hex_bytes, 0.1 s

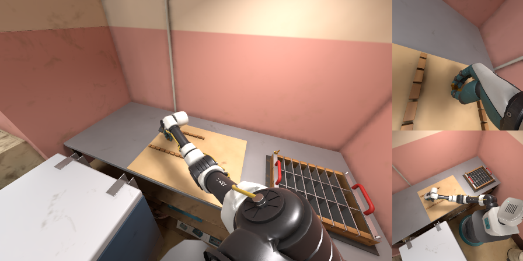R -155 605 651, 0 100 0, -67 0 74, 9, tips 15 34 124, 24 58 125, 7 58 125, -9 40 59, -21 40 53. Base. Head -45 38. Camera 630, 1 64 77, 100 -2 0

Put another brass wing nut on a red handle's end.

7FD8047A0800800800FFF8008008008008008007F67F180480180B7F07FC80B7F4800800800800800
